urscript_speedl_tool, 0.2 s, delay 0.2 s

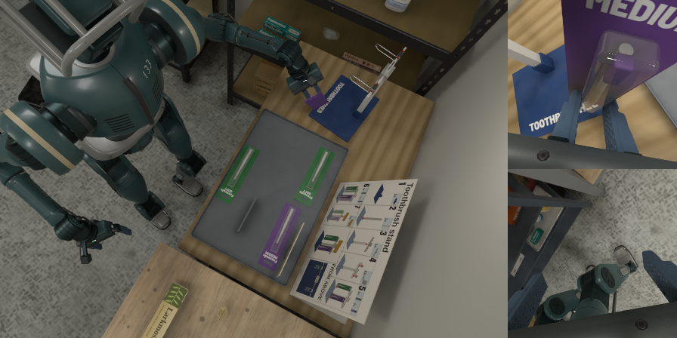R -402 1247 187, 33 94 -1, -88 30 -38, 110. L 289 1033 648, 57 77 -28, -81 49 -31, 25. Base. Camera 2002, 6 94 35, 100 -7 0

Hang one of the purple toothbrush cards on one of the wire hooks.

speedl(in_tool([0.000, 0.000, 0.000, 0.00, 0.00, 0.00]), a=5) # right
rq_move(0) # right
speedl(in_tool([0.000, -0.068, -0.009, -0.19, 0.16, -1.19]), a=5) # left
rq_move(202) # left
set_base([0.000, 0.000, 0.00])
